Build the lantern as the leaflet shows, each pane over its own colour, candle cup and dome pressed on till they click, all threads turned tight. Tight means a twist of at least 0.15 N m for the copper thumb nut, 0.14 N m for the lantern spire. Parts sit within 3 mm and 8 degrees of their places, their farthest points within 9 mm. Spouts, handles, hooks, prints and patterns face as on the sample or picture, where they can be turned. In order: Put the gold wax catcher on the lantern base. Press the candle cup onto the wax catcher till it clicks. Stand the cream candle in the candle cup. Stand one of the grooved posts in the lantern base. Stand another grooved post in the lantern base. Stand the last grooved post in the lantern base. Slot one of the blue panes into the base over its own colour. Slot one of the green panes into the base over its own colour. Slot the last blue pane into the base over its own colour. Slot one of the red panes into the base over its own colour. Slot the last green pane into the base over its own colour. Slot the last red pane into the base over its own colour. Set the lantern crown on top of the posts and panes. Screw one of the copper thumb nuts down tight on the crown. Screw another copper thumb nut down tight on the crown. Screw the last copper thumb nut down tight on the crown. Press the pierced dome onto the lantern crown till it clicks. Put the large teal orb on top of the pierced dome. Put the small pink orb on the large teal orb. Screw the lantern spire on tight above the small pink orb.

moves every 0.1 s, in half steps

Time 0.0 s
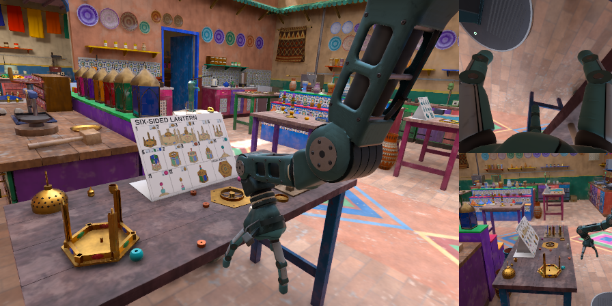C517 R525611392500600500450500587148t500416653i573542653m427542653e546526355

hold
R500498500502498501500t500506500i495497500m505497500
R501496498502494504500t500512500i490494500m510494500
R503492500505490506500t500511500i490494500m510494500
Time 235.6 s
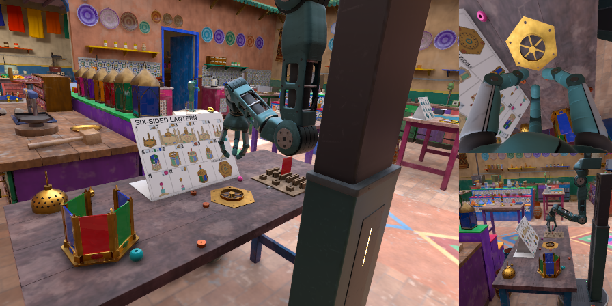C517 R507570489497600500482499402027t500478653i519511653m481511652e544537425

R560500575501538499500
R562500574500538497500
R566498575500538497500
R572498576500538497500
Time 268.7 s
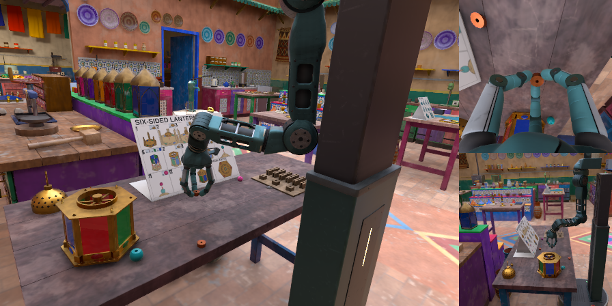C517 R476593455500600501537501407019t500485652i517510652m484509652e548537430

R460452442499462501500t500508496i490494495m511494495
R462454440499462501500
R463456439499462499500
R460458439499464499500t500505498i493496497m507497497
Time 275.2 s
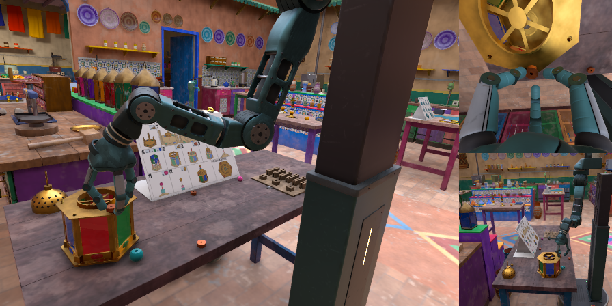C517 R437576395499600500600501509033t500472653i521512652m480512652e515533421

R486504532t500504499
R469498487m499500500
R452496465
R447498462
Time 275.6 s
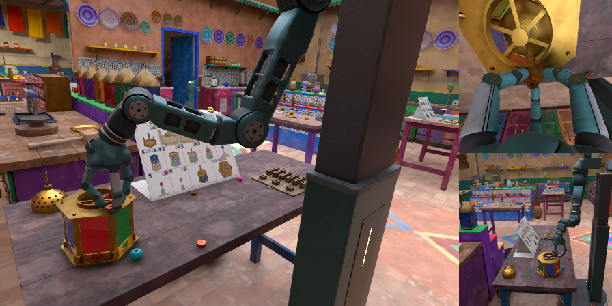C517 R433577396500600500600500509034t500477652i521512652m475515654e510532420

R480500472t500499500m505497498
R526502481
R548500494
R544498498
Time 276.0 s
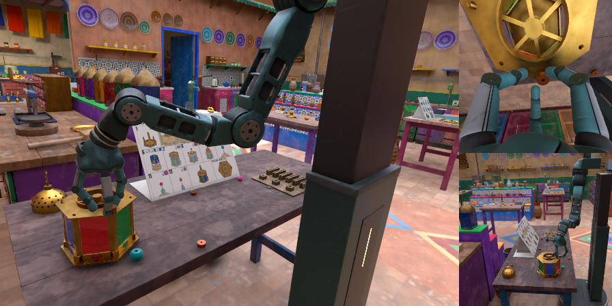C517 R433577393500600500600500509034t500476652i524514653m479512652e511532419

R518498505
R494502511
R487504512m500500501
hold
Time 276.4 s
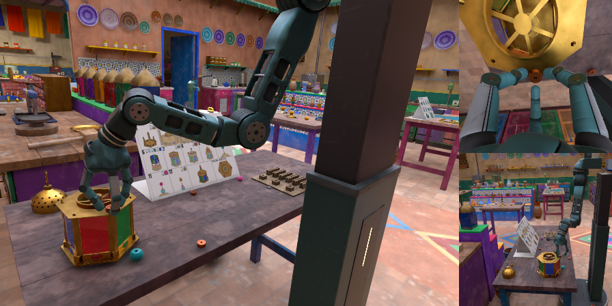C517 R435577394500600500600500509032t500475652i521512653m480512652e513532420

hold
hold
hold
hold
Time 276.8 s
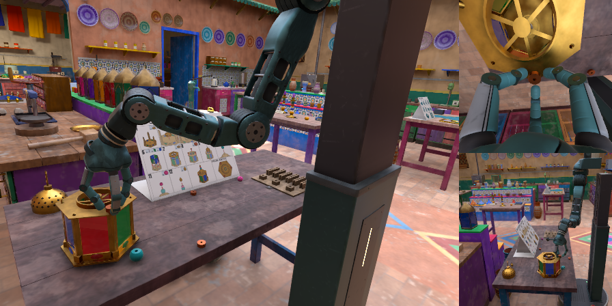C517 R435577395500600500600500509032t500475652i521512653m479512653e513532420

R496500498
hold
R500500500
hold
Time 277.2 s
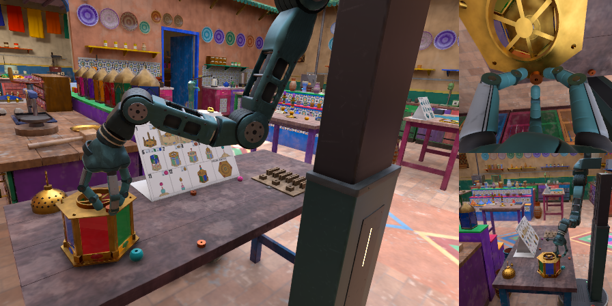C517 R434577394500600500600500509032t500475652i521512653m479512653e512532420

hold
hold
R510500526
R518500546
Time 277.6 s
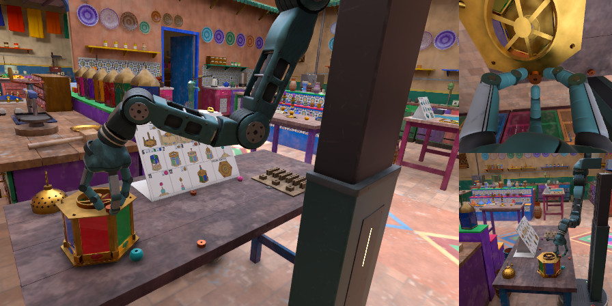C517 R435577396500600500600500509032t500475652i521512653m479512653e513533421

R500498524
R471498486
R451500467
R446500465m502499499
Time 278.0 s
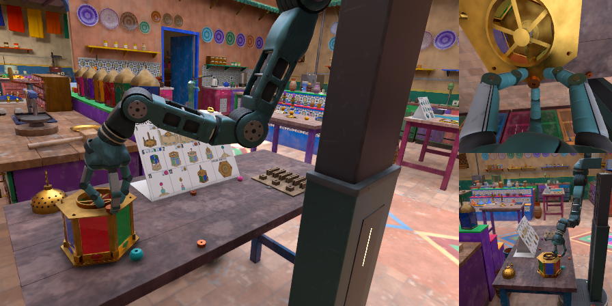C517 R434577397500600500600500509035t500476652i521512653m475514654e510532420

R483502472m506497498
R529500476
R558500477m501499499
R563500475
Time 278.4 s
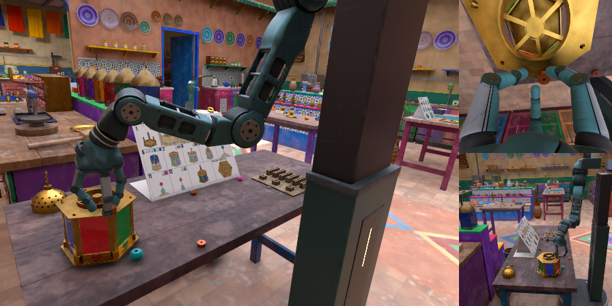C517 R433577392500600501600500509035t500476652i526515654m480512652e511532419

R538500498i494496498
R505500536
R490502558i499500499
R491504565
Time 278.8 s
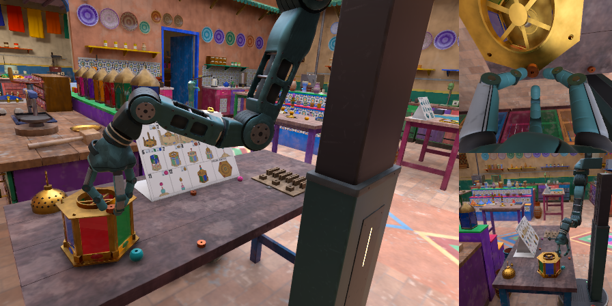C517 R437576394498600500600502510032t500474653i520512652m480512652e515533421

R484508536t500502500i501500500
R466500493
R452496468
R445496461
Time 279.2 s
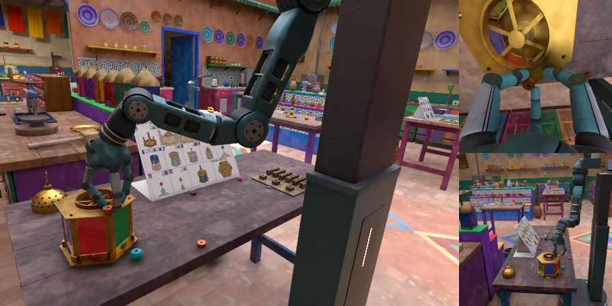C517 R433577397501600500600499509032t500478652i521512652m477514653e510532420

R476500465t500497501
R518500473t500497501
R548500475t500499500m504497499
R555498480m501499500
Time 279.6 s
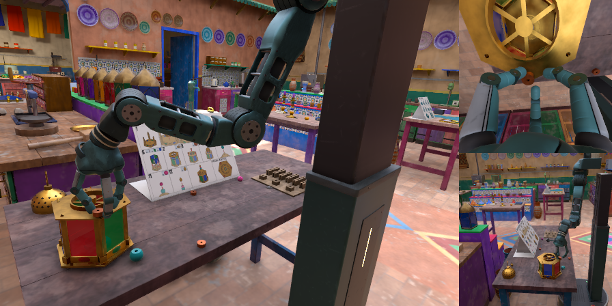C517 R432577391500600501600500509034t500473654i521512652m479512652e511532418

R540500502t500507498
R517502531t500514496
R506504551t500518495
R502502555t500515495
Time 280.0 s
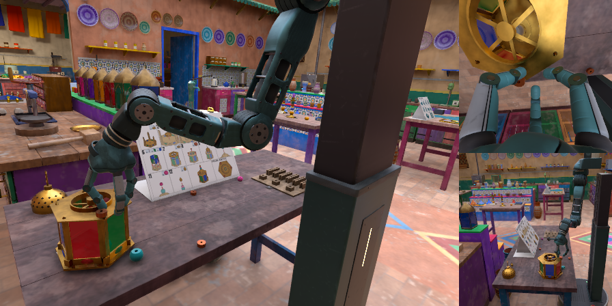C517 R437577394499600500600501509033t500473653i521512652m480512652e515534421

R480500526t500502499
R461500487t500497501
R449500465t500495502
R451502464t500492504
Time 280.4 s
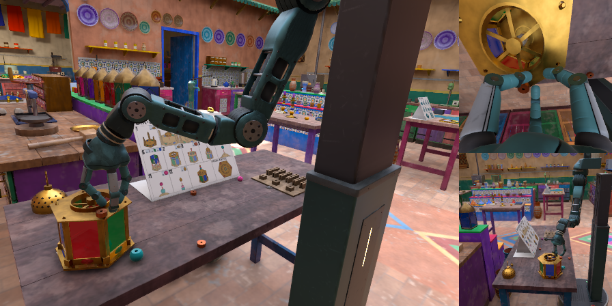C517 R432577396500600500600500509025t500486648i521512652m480512652e510531420

R486502470t500488506
R518504473t500485507
R544506474t500486505m498501501
R549502477t500497500
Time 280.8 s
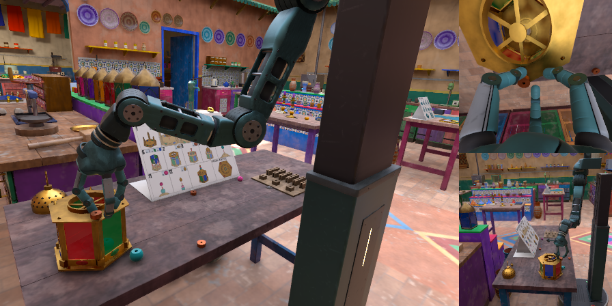C517 R434577391500600500600500509034t500471654i521512652m480512652e512532418

R532498506t500504498
R513500529t500512497
R497502535t500515496
R486500526t500505499
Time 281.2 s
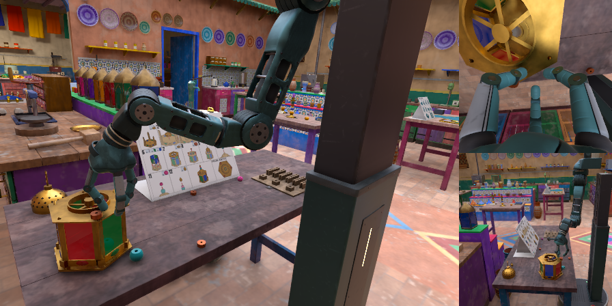C517 R437577395499600500600500509031t500476652i521512652m479512653e515533421

R481500506t500501500
R485500489t500498501
R492500485
hold
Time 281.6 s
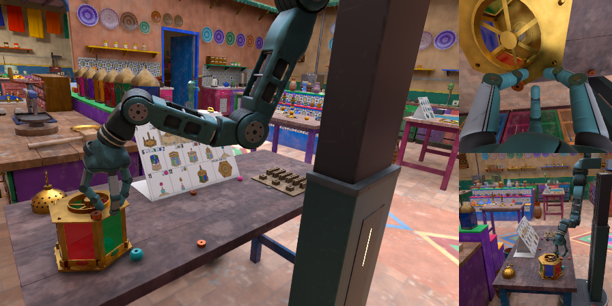C517 R434577394500600500600500509031t500477652i521512652m479512653e512532420

Rt500498500
hold
hold
hold
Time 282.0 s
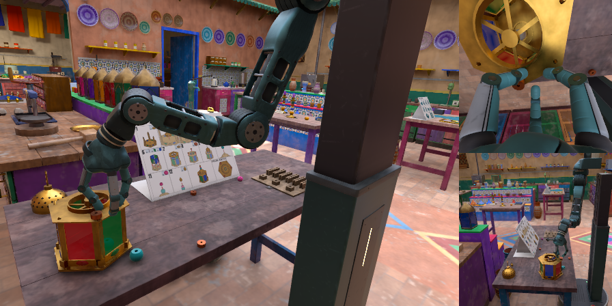C517 R434577394500600500600500509031t500476652i521512652m479512653e512532420

R500502503
R501502504
Rt500500501
hold
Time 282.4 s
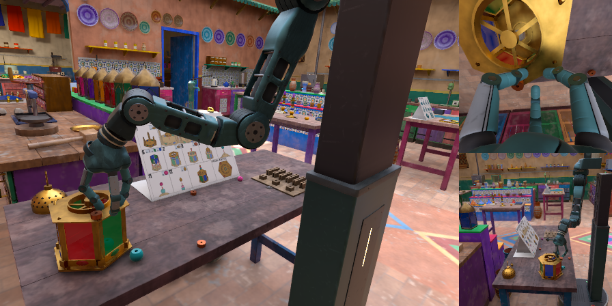C517 R435577394500600500600500509031t500476652i521512652m479512653e512532420

Rt500499501
R499500501
R499496501
R499488501t500498500
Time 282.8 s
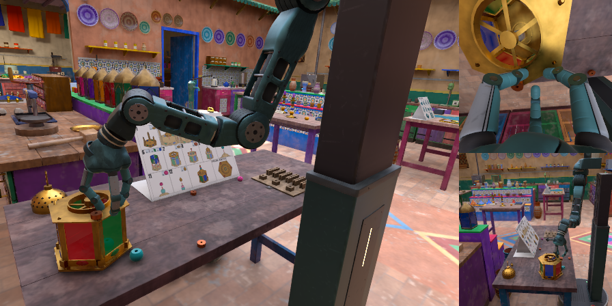C517 R435577395500600500600500509031t500477653i521512652m479512653e512532420

R497480497
R495478491
R487484480
R479494465t500501500
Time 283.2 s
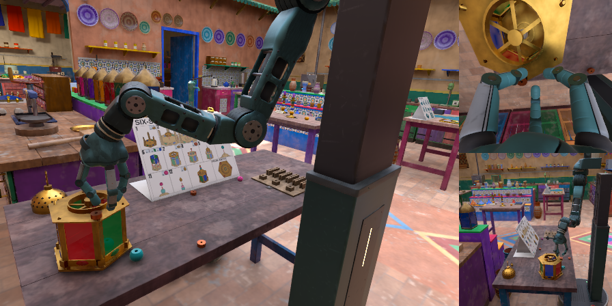C517 R433573393500600500600500509032t500475653i521512652m479512653e510531419

R478500464
R483500472
R491500484
hold
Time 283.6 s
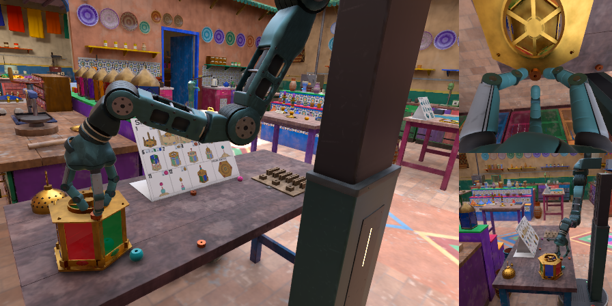C517 R429573387500600500600500509031t500476653i521512652m479512653e506529415

hold
hold
hold
R500502500t500503500i498499501m503498500
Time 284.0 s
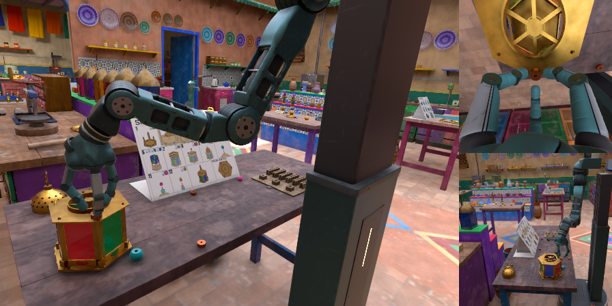C517 R429573387500600500600500509031t500476653i521512652m479512653e506529415

R501504499t500505500i496498501m505497500
R501506499t500505500i496498500
R500506500t500505500i495497500m504497500
Rt500503499i496497498m504498498
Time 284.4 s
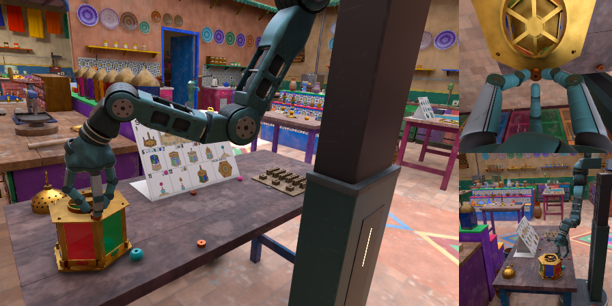C517 R430574386500600500600500509021t500482653i517510653m484509653e506529415

Rt500506497i491495496m508495496
R500500500t500501500i499499500m501500500
hold
hold
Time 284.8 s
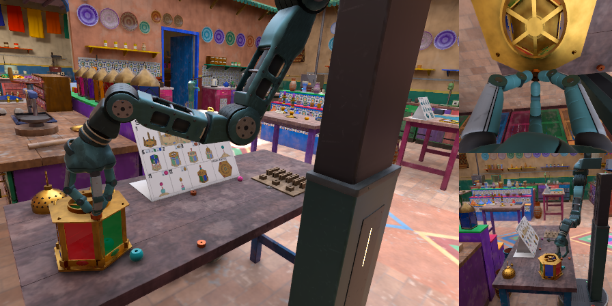C517 R429574386500600500600500509014t500484652i513508652m487507652e506529415

hold
hold
R501500499
hold
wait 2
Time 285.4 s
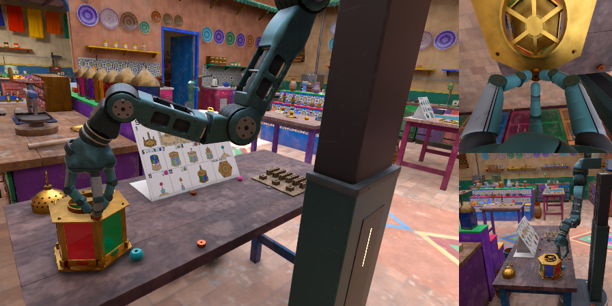C517 R430574386500600500600500509016t500484652i514508652m486508652e506529415

R501508501500548500500
R501516501500598500500
R499512499500620500500
R499508499501622499500
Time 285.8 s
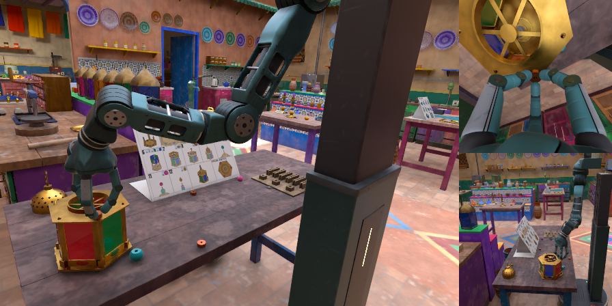C517 R430576386500600499589500455016t500484652i515509653m486508652e503526410

R500502500501622499500
R501494501501606499500
R501488501501522499500i498499499
R501486499501434499500i497499499
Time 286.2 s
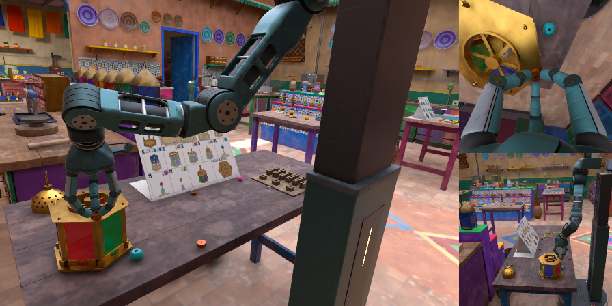C517 R429575386500600500548500412017t500484652i515509653m486508653e495520404

R506490500500388500500i499499500
R503494503500380500500
R500506503500380500500
R497514500500396500500
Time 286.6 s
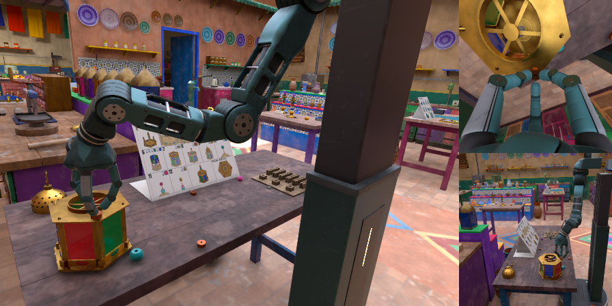C517 R430574386500600500597500477016t500484652i514508653m486508653e504528412

R499516501499478501500
R499514501500566500500
R501510499500610500500
R501508499500622500500
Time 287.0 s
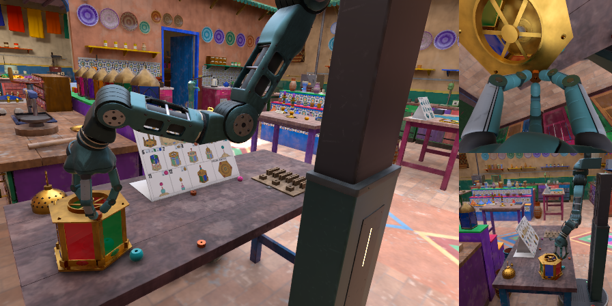C517 R430576386500600500590500456017t500483653i514508652m485509653e503526410

R500502500501624499500
R500494500501608499500
R500488500503526500500
R501484499503438500500
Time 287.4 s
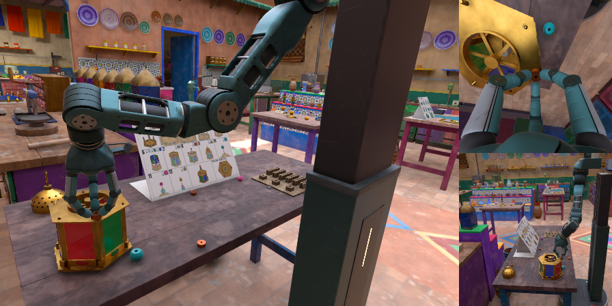C517 R429575386500600500549500413017t500483653i515509653m485508653e495520405

R504490502501390499500
R504496504500380500500
R501506504499380501500
R497512503499396501500
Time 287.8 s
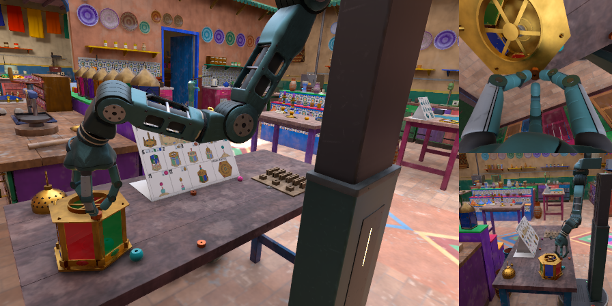C517 R430574386500600500597500477016t500484653i514508653m486508653e504528412

R496516501500478500500
R500514500500566500500
R501510499500610500500
R501508499501622499500
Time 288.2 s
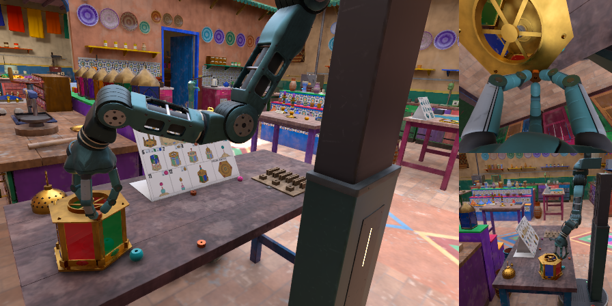C517 R430576386500600499590500456017t500483653i515509653m486508652e503526411

R500502500501624499500
R500494500503608500500
R501488501503526500500i498499499
R503484500501438499500
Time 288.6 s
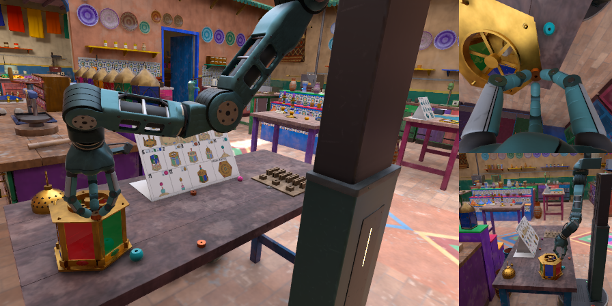C517 R429575386500600500549500413017t500483653i515509653m486508653e495520405

R504490502501390499500i498499499
R503496503500380500500i499500500
R501506504500380500500
R498512504500396503500
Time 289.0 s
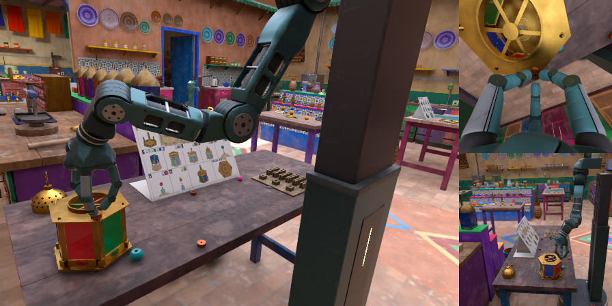C517 R430574386501600500597499477016t500484653i514508653m486508653e504528412

R497516503500478503500
R500514500500566500500
R501510499500612500500
R500508497501622499500
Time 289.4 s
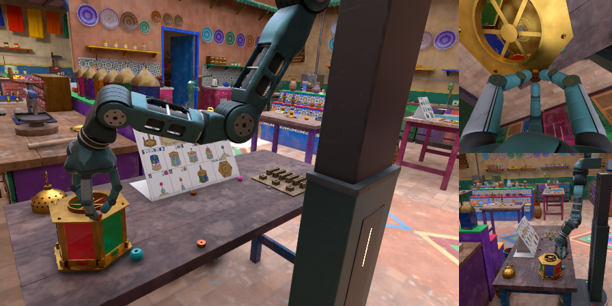C517 R430576386500600499590500456017t500483653i514508653m486508652e503526410

R500502500501624499500
R500494500501608499500
R501488501503526500500i498499499
R501484501501436499500
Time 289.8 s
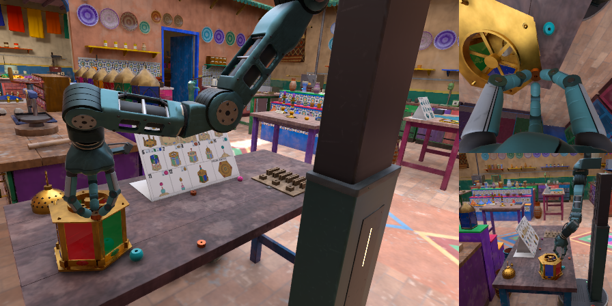C517 R429575386500600500549500413017t500483653i515509653m486508653e495520405

R504490502501390499500
R503496503500382500500
R501506504501380501500
R500512503500396503500
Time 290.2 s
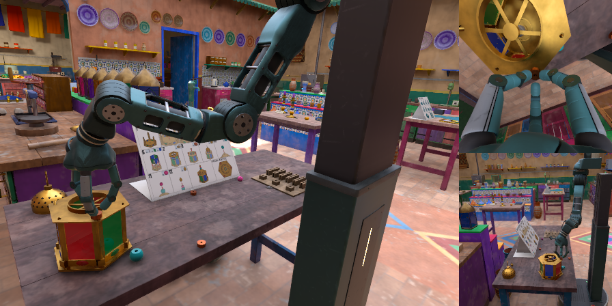C517 R430574386501600500597500477016t500484653i514508652m486508653e504528412

R499516501499478501500
R500514500500566500500
R501510499501610499500
R501508499501622499500
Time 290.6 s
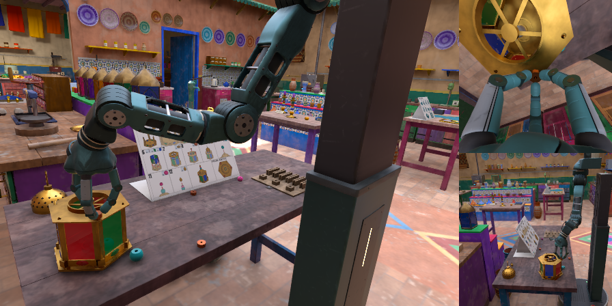C517 R430576386500600500590500456017t500483652i515508652m486508653e503526410

R500502500501624499500
R501494501501608499500
R503488503501526499500
R501484501501436499500
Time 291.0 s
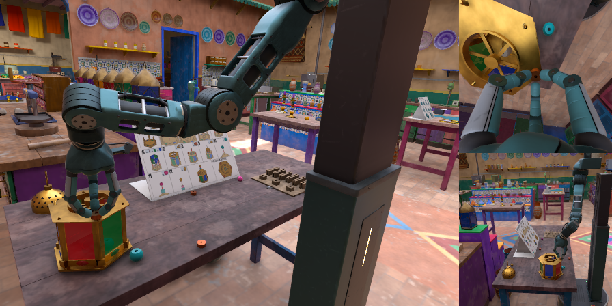C517 R429575386500600499548499412017t500483653i515508653m486508653e495520405

R504490502501390501500
R503496503501380501500
R501506504500380500500
R499512501500388500500
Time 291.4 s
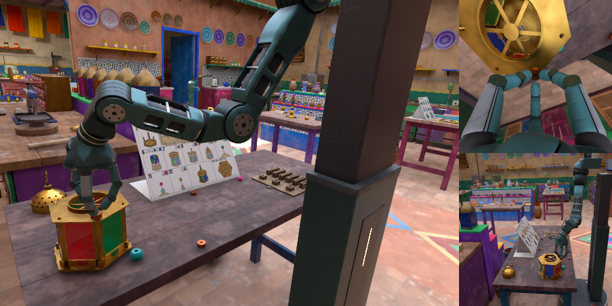C517 R430573386500600500594500467016t500484653i514508652m486508653e504528412

R497510500500428503500
hold
hold
hold
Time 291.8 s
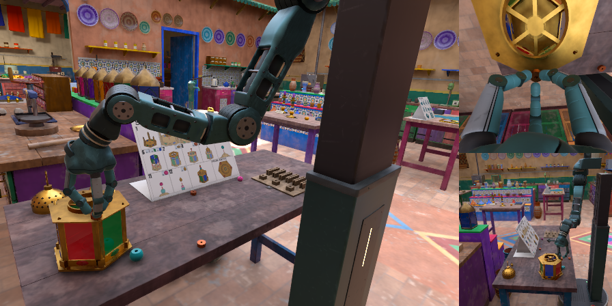C517 R430575386499600500600501509016t500484653i514508652m486508653e506529415

hold
Rt500497500i502501500m498501500
Rt500492500i507504500m493504500
Rt500492500
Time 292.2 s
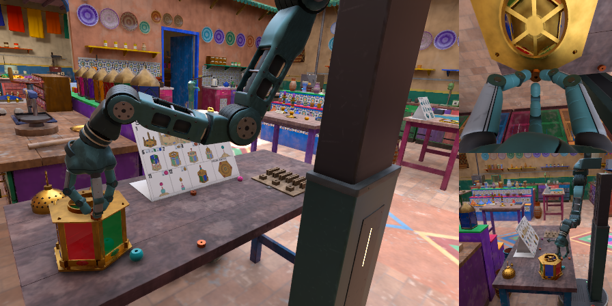C517 R430575386499600500600501509021t500481653i516509652m484509652e506529415

hold
R500500500
hold
R499502501
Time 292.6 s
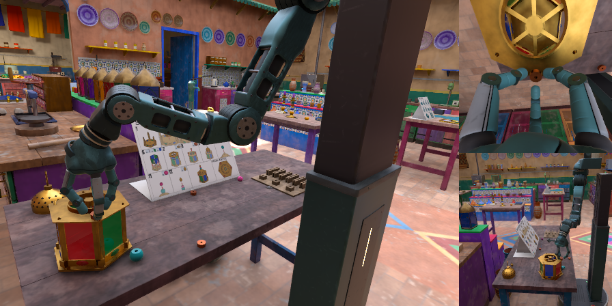C517 R430575386499600500600501509032t500475653i521512652m479512653e506529415

R499506501
R500510500
R500512500
R499512499
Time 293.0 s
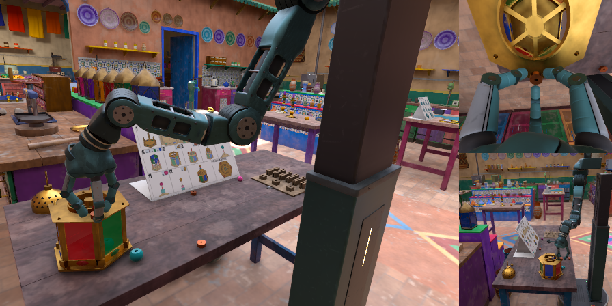C517 R429577386499600500600501509032t500475653i521512652m479512653e507529415

hold
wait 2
Rt500503500i498499500m503498500
R500500503t500505500i496497500m505497500
Rt500505500
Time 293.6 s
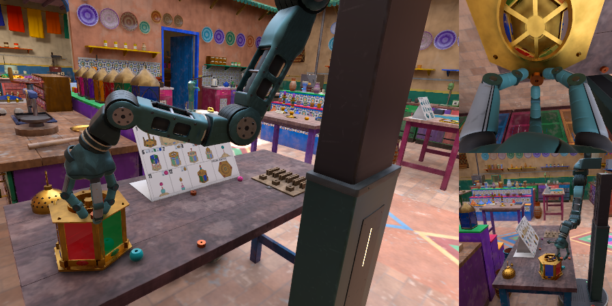C517 R429578386499600500600501509028t500478653i520511653m481511653e506529415

Rt500505500i496497500m505497500
Rt500501499i499499499m502499499
Rt500506497i491495495m509495495
R500500500t500512494i483490490m518490489
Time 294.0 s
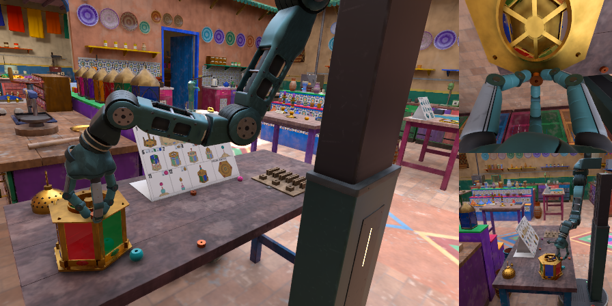C517 R429578386499600500600501509020t500483651i516509652m484509652e506529415

Rt500518490i475486484m526485483
Rt500518489i474485482m527484481
Rt500514493i479488487m522487486
hold
R500498500500504500500
R499498501500514500500
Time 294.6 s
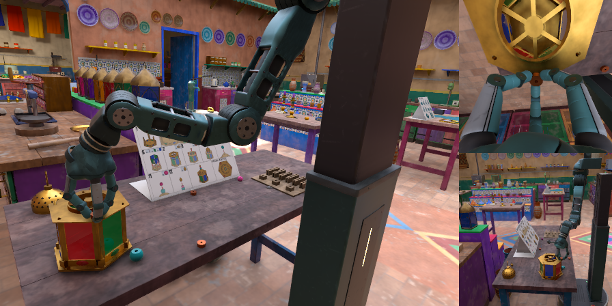C517 R429578386500600500600500506017t500484651i515509651m485509652e506529415

R499498501500538500500
R499498501500560500500
R499498501500572500500t500516491i477487485m524486484
R499498501500574500500t500518489i474485482m527485481
